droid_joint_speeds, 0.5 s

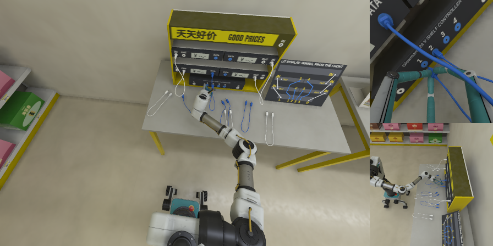R joints 75 14 -83 69 13 -65 -118, 920 -55 51, 83 -14 -54, -56 -22 -80, 5, tips 0 -5 197, 11 4 199, -9 4 199. Torso joints 255. Base. Camera 150 4 959, 45 6 -89, 14 -99 0

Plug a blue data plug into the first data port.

[0.00, -0.03, -0.01, -0.10, -0.04, 0.11, 0.02, 0.94, 0.000, 0.000, 0.000, 0.000, 0.000, 0.000, 0.000, 0.000, 0.000, 0.000, 0.000, 0.000, 0.000]
